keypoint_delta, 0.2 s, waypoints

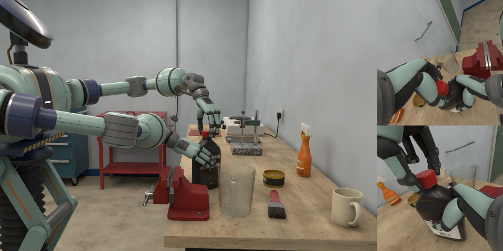R 70 324 1158, 61 65 45, 60 0 -80, 50, tips 15 18 124, 21 83 126, 5 83 125, -12 83 121. L 70 219 1151, 0 100 1, -57 -1 82, 50, tips 15 -14 124, 23 -79 125, 7 -80 125, -10 -40 66. Camera 439, 0 16 99, 100 0 0

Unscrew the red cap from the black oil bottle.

R502503500508501489491502511t500537488i500488499m499483496r501492500 L501501500505501492494501510t500495500i500506500m500506500r500500500
